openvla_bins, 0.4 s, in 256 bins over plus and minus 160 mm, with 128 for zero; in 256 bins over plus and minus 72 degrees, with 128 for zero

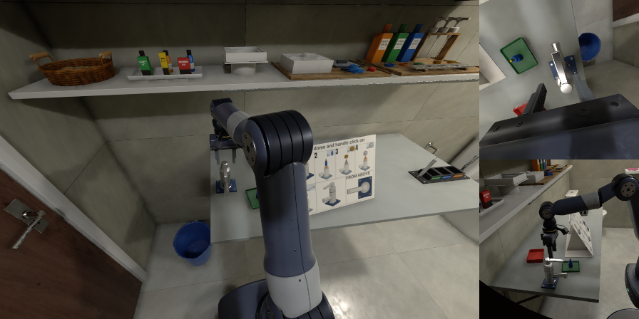R -56 4 714, 0 77 64, -99 8 -9, 54. Base. Head -12 40. Camera 667, 0 -76 -65

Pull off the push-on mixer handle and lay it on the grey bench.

119 135 161 128 128 128 125 128 128 128 128 128
